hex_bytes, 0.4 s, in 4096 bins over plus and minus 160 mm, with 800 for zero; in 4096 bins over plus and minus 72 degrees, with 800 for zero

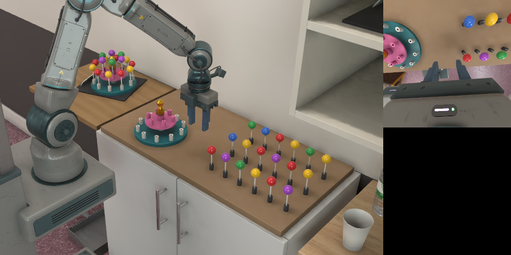R 30 820 1331, 0 100 0, 73 0 -68, 44. Base. Camera 976, 1 53 85, 100 -1 0

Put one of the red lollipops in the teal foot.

78AAAE9AE800800800989800800800
